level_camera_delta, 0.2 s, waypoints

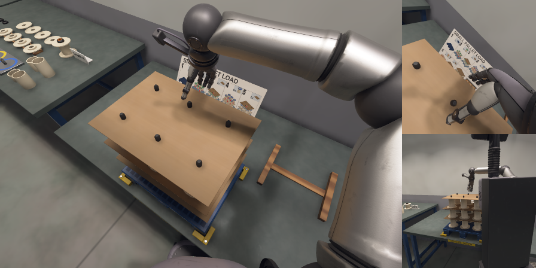R -19 342 388, -32 94 -14, 45 28 85, 81, tips 13 -13 102, 18 88 104, 4 92 105, -11 92 102. Base. Camera 756, 0 82 57, 100 0 0

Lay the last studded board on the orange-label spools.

R490455486500500500500t500499499i500504499m500500500r500500500 B500500500
